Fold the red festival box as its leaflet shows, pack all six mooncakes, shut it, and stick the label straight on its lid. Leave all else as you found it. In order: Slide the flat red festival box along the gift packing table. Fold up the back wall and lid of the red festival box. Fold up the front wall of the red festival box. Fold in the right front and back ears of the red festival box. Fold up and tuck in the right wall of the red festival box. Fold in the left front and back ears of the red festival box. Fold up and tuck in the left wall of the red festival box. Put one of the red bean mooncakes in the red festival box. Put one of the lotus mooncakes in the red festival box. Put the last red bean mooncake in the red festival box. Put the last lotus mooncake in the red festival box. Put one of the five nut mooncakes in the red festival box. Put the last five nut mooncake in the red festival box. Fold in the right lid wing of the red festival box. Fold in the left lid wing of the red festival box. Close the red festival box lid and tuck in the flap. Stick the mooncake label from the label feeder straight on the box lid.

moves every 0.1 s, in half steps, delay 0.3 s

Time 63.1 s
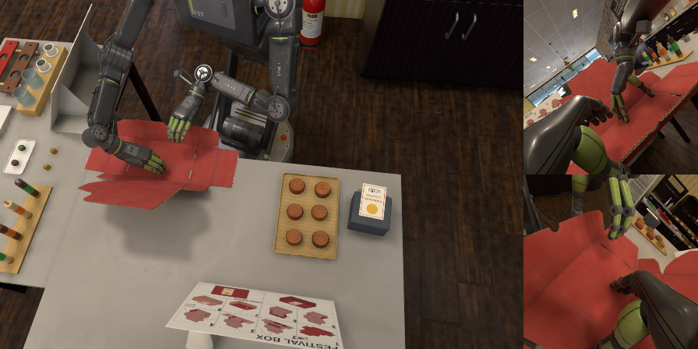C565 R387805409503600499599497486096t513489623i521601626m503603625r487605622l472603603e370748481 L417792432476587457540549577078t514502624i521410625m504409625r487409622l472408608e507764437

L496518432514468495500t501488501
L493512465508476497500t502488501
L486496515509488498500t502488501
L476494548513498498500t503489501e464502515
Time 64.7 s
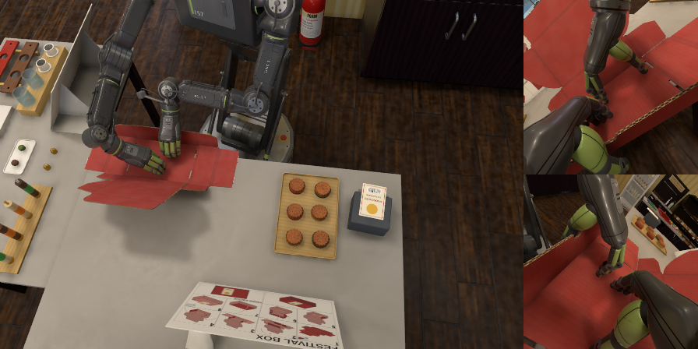C565 R387805409503600499599497486096t515490623i521602626m504604625r487605622l472603603e370747481 L407806429499600499516501599070t516495625i521410625m503410624r487409622l472408608e488765444

L503520498508500497500i501499500
L503524498
L503526500t500499500
Rt510503501m499504501 L503528500t500498500m502498502
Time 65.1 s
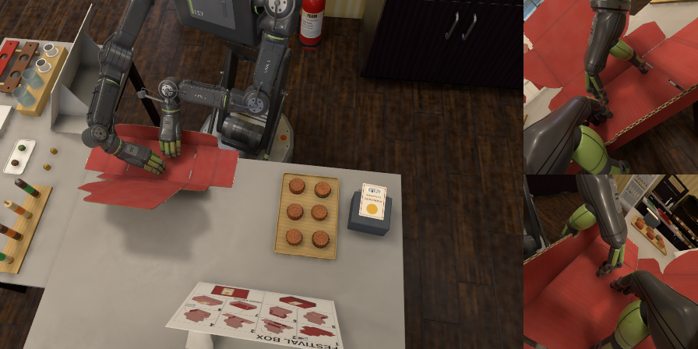C565 R387805409503600499599497486096t515490623i521602626m503604625r487605622l472603603e370747481 L407806429499600498516502599074t515499624i521410625m503410624r487409622l472408608e488765445

R502534509m499504500 Li501498500m502498503
L504530499
Lm502497503
Rm500505501 Lt500499501
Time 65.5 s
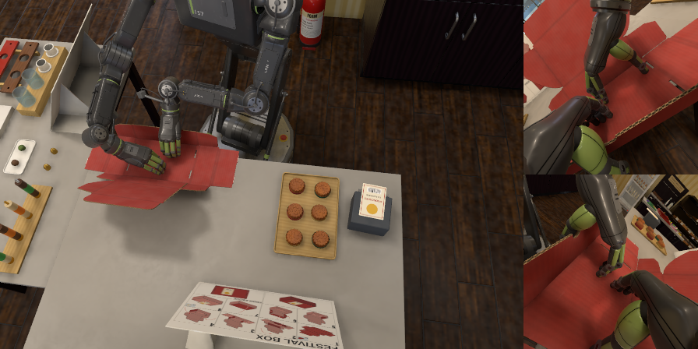C565 R387805409503600499599497486096t515490623i521602626m503604625r487605622l472603603e370747481 L407806429499600498515502599073t515498624i521410625m503410624r487409622l472408608e488765445

Lm502497504
Rm500506501
Li499501501
Lt500498500i499501500m502496503
Rt509505501i500501500m499505500r500499500l500499500 L503532500
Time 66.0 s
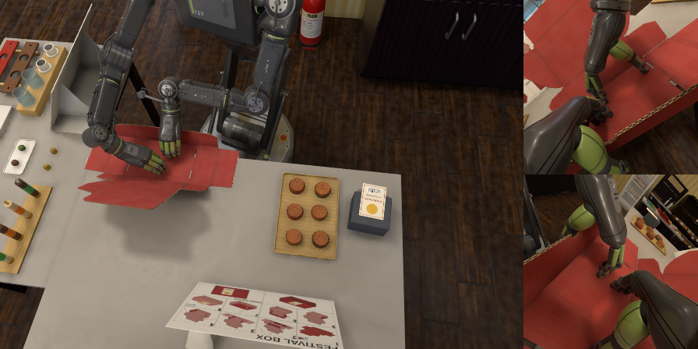C565 R387805409503600499599497486096t516489623i521602626m504603625r487605622l472603603e370748481 L407806429499600498515502599074t515498624i522408625m504410624r487409622l472408608e487765445

R497520512508506501500t508505501 Lt500499500i500499500m501499502r500505500l500503501
R491498512508512501500t507506502m499504500l500498501 Lt500495500i500501500m501502501r500506500l500505501
R481484512507524500500t500507502m501499500r500497500 Lt500494501
R467474510506540498500t495510502i500498501m501495500r500495500l500499500 Lt500496500m501501501
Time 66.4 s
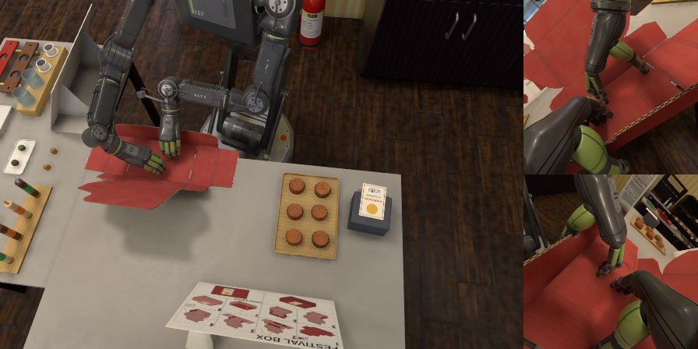C565 R387805409503600499599497485096t516489623i521602625m504603625r488604622l472601604e370748481 L407806429499600497515503599072t515496625i521409625m504410625r487409622l472408608e487765445

R457474513509550498500t495519502i500492502m501492500 Lt501500500i500500501
R455476514509554498500t498531500i500484503m501490501r500497500 Lt500502500i500499500
R457478513507554500500t499495499i500501499m500495500r500497500l499501500 Lt500503500
R456478511506552498500t499486498i500507498m500496500r500496500l499501500 Lm501500501
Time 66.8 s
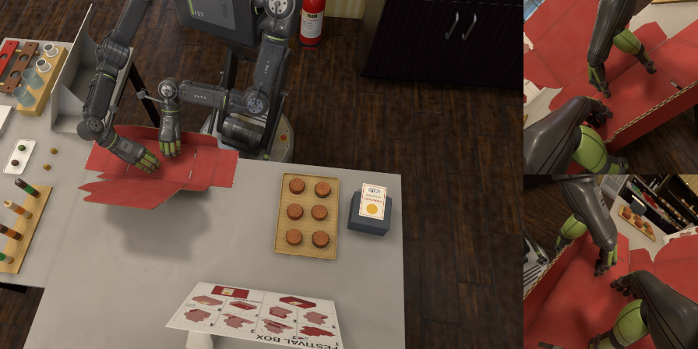C565 R382802412503600504593498463088t517499625i521601626m504603625r488600622l473597606e366750487 L407806429499600498515502599067t515493625i521409625m503412624r487414622l473416611e488765445

R456480511508552497500t499487499i500510498m500501500 Lt500501500
R454482512508552497500t500512499i500505499m500498500r500499500 Lt500501500
R454484512505552496500t500501499i500505498m500496500r500496500l500497501 L506530501i501499501
R452486513504552495500t500498499i500497498l500496502
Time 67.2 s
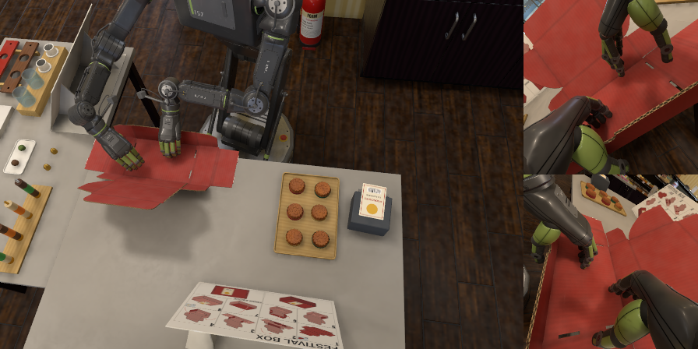C565 R373797415507600507572500430077t515503625i521593628m504595626r488596622l472596607e360751498 L407806429498600498515502599072t515497625i520409625m503411624r487414622l473416611e488765445

R452490513504552495500t500494499m500495499r500496500
R451494515504552495500t500500499i500495498m500495500r500496500l500498501 Li501499500
R451494515502552493500t500502500i500500499m500499500l500499500 Lt501498500i501500500
R451494515502552493500t501514500i500498501m500496500r500496500l500497501 Lt501497500
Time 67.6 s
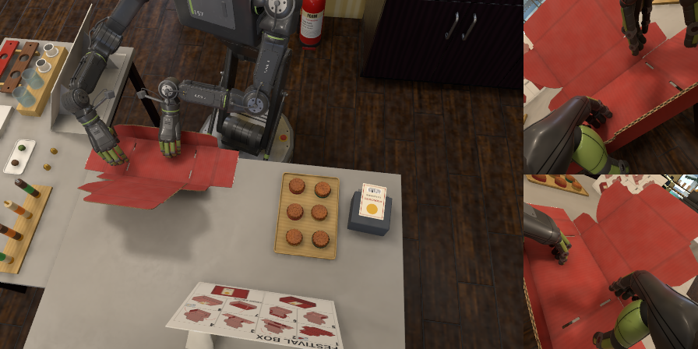C565 R363793419513599507539501408072t515505625i521593627m504592626r488592622l472591608e355752508 L407806429498600498515502599073t515498624i520409626m503411624r487414622l473416611e488765445

R452496506502552493500t500503500i500495500r500496500l500498500
R459500496502552493500t500501500i500496500m500495500r500496500l500498500 Lt500499500
R468504474501552494500l500500499 Lt500501500
R477510450498552494500t500502500m500499500r500498500l499501499
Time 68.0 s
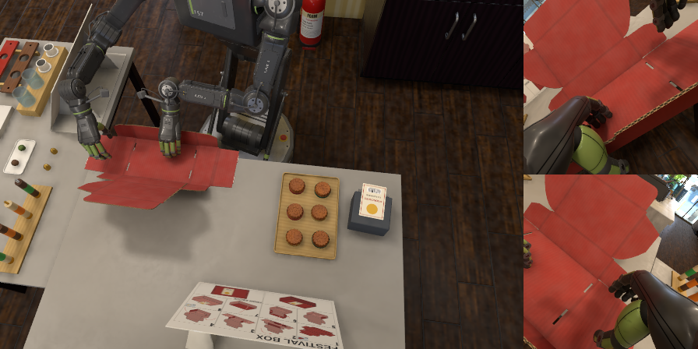C565 R353792422519598502501502400062t516512624i521590626m504587625r488587622l473587610e353753518 L407806429498600498515503599071t515496624i520409625m503411624r487414622l473416611e488765445

R484516426497552492500t500509500i500497500m500499500l499502498 Li501499500
R492520410497552492500t499500500i500496500l499503498
R500516427499538496500t500504500i500497500m500498500
R502508463500518500500t500495500m500499500
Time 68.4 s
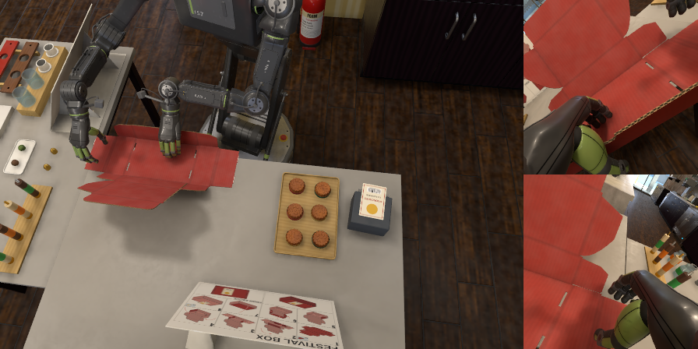C565 R346793415523597493463502407059t515512624i521587626m504584625r488584622l473583611e356755516 L407806429498600498515503599072t515497624i520409625m503411624r487414622l473416611e488765445

Lt500500501
Rt500496500m500501500
R500500497500500500500
Lt500497500i501500501
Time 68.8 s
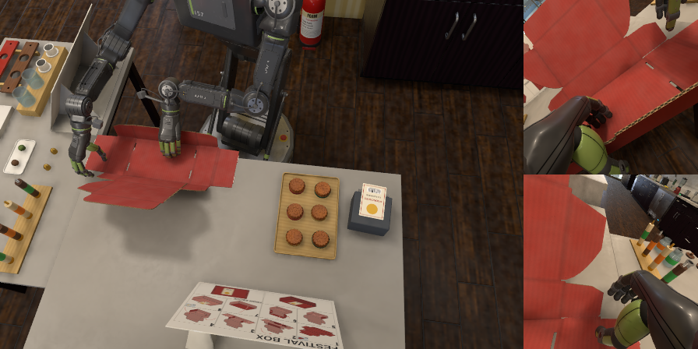C565 R346795404524596487443502418055t515513624i520583626m504582625r488584622l472586609e362757505 L407806429498600498515502599073t515498624i520409625m503411624r487414622l473416611e488765445

Lt501492500i501503501m501502502
Re515510496
Re534522489
Re545528483
R499502498e548526481
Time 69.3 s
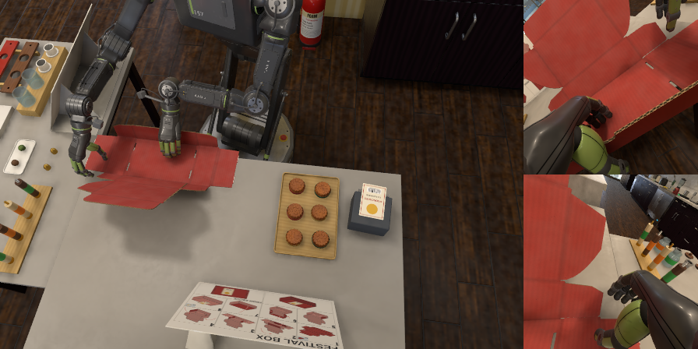C565 R346795404524596486443502418057t515511624i520583626m504583625r488584622l472586609e362757505 L407806429498600498515502599071t515496625i520409626m503411624r487414622l473416611e488765445

Re549522478 Lt500501500i501501500m501500501
Re550518477 Lt500502500i501500500
R499502498e538512481 Lt500503500i501499500
Lt500503500m501499501
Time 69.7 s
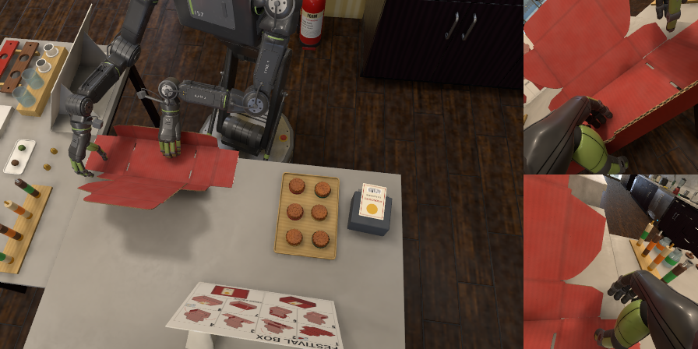C565 R346795403524596486443502418057t515511624i520583626m504583625r488584622l472586609e371762501 L407806429498600498515503599066t515492625i520410626m503412624r487414622l473416611e488765445

Li501499500
hold
Lt500501500i501499500
hold
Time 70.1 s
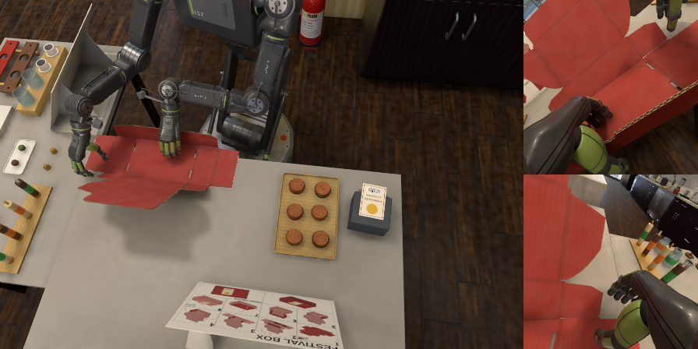C565 R346795404524596486443502418057t515511624i520583626m504583625r488584622l472586609e378765498 L407806429498600498515502599070t515496625i520409625m503412624r487414622l473416611e488765445

R508516491497500500500e499500506
R518540481494500499500e500504510
R532536489e508512514
R543506507497500500500e517518522
R541476524497494500500e511518532
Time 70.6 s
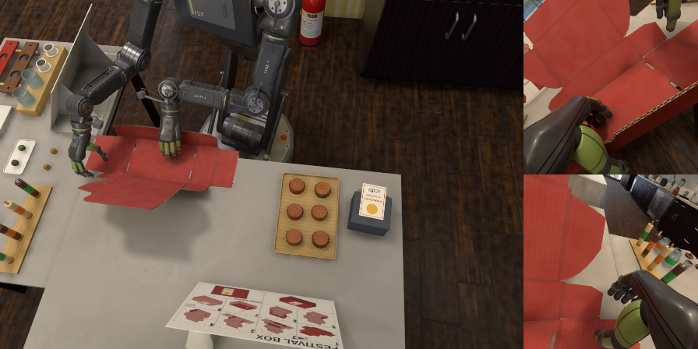C565 R346796403524596486443502418057t515511624i520583626m504583625r488584622l472586609e378765498 L407806429498600498515502599073t515498624i520409625m503411623r487414622l473416611e488765445

R531464537498484497500i501499500
R527470539498472494500
R531480534497460492500
R544496522498454494500i500498500 Lm501500502
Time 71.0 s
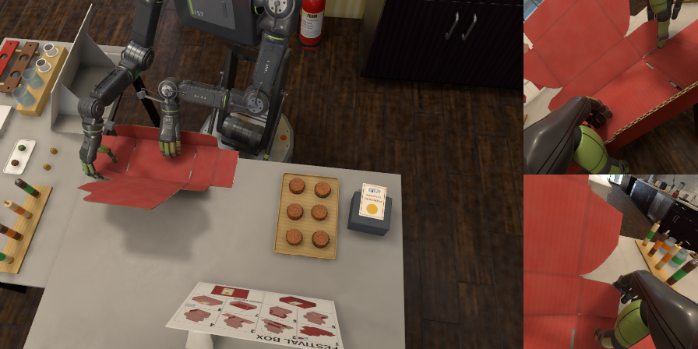C565 R354798404524596483445499417058t515511624i520584626m504583625r488584622l472586609e380768503 L407806429498600498515502599073t515498624i520409625m503411623r487414622l473416611e488765445

R557512509500458497500
R566516498502470499500
R571510491502484499500
R534504505
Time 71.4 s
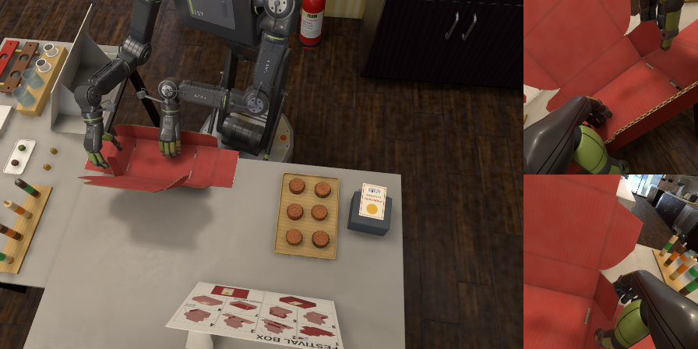C565 R362794412531594489468499405058t515511624i521584626m504583625r488584622l472586609e376768509 L407806429498600498515502599073t515498624i520408625m503411623r487414622l473416611e488765445

R472502529i501500499
R428500544
R418502550
R420502550i500501501
